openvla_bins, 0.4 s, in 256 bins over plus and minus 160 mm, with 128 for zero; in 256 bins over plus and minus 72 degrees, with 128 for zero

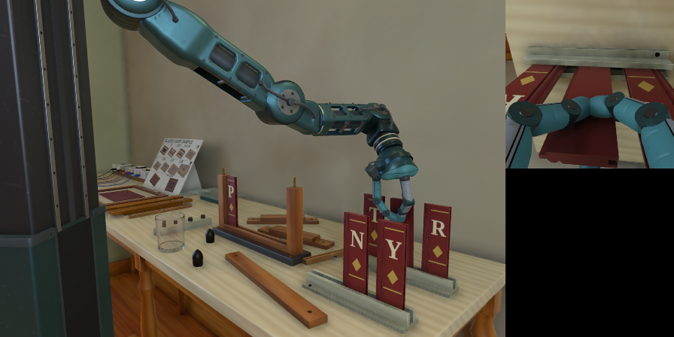R 337 111 800, 13 99 7, -16 -5 99, 4, tips 0 -6 149, 6 3 149, -16 9 153. Base. Camera 364, -2 -99 -13

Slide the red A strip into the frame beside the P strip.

130 107 127 129 128 127 54 128 128 129 128 128 129 128 128 129 128 128 128
